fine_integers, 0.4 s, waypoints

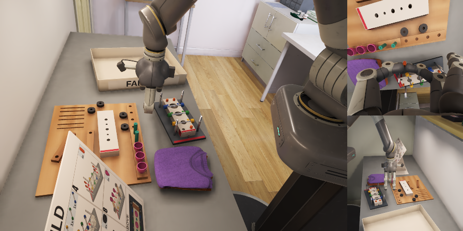R 528 -31 113, 1 0 -100, 25 -97 0, 2, tips 0 -15 158, 30 110 168, 0 11 160, -30 109 169. Camera 367 574 588, 10 -77 -62, -96 -23 14
52817,-3114,11332,31167,3939,160,240,0,-1505,15809,3034,10951,16840,0,1065,16000,-3034,10934,16858

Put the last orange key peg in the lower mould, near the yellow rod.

46932,-4159,12370,29087,12005,17,0,0,-1004,15502,3034,9777,17551,0,329,15617,-3034,9812,17519
